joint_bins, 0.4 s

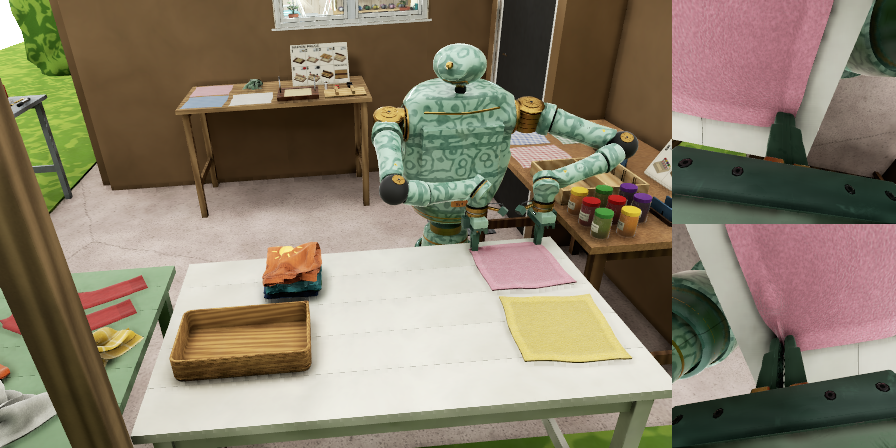R joints 80 10 -104 114 93 -100 50, 316 10 816, 5 1 -100, 100 -2 5, 4. L joints 78 60 -105 136 84 -90 18, 311 229 816, 1 0 -100, -100 -1 -1, 0. Torso joints 301. Base. Camera 1763 -508 1736, -88 4 -48, 7 100 -5

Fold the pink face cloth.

128 128 128 128 128 128 128 0 134 128 131 128 138 125 124 120 128 128 128 128
